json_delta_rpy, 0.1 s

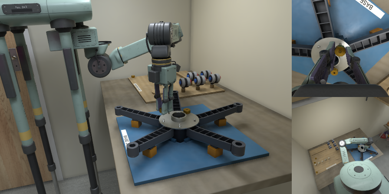R 403 -412 123, 0 0 -100, -47 89 0, 25. Base. Camera 181 -1066 419, 23 91 -35, 96 -26 -6

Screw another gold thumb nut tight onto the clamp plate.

{"arm": {"position": {"x": 0.0, "y": -0.1, "z": -1.3}, "grip": 0.00}}
